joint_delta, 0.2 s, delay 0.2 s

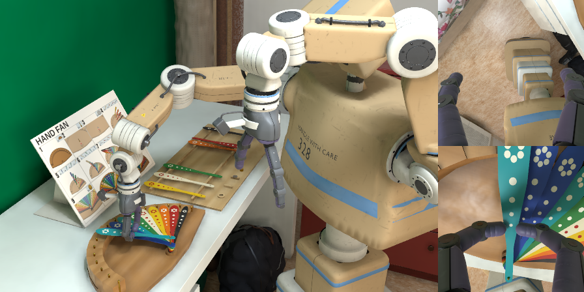R joints 97 22 -119 63 -66 16 -100, 490 -286 783, 0 1 -100, -58 -81 0, 11, tips 0 -14 129, 0 13 130. L joints 165 0 -143 84 -53 77 -107, 373 168 1168, 0 0 -100, 0 -100 0, 126, tips 0 75 146, 0 -74 147. Torso joints 437. Base. Camera 815 900 1678, -39 -80 -46, -90 44 0

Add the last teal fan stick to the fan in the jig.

R486495496487512497496489t500502499i500497498 B500500500
